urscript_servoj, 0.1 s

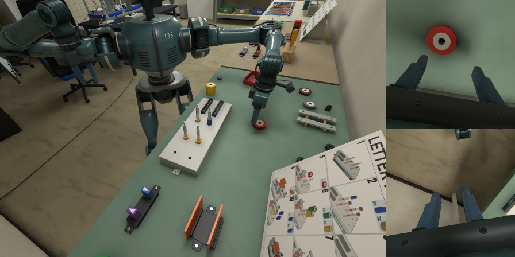R joints 131 69 -93 127 -55 108 -116, 288 -264 242, 0 1 -100, 1 100 1, 33. L joints 103 63 -103 97 -83 88 84, 465 343 76, -1 -2 -100, 77 -64 0, 74. Torso joints 286. Base. Camera 942 -17 542, -70 14 -70, 23 97 -5
servoj([2.2856, 1.2046, -1.6230, 2.2200, -0.9658, 1.8810, -2.0251]) # right
rq_move(178) # right
servoj([1.7922, 1.0948, -1.7890, 1.6960, -1.4572, 1.5351, 1.4684]) # left
rq_move(84) # left
set_torso([0.286])
set_base([0.000, 0.000, 0.0000])

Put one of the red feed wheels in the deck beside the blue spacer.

servoj([1.7778, 1.1438, -1.7950, 1.6894, -1.4983, 1.5198, 1.4149]) # left
set_base([0.000, 0.000, 0.0004])
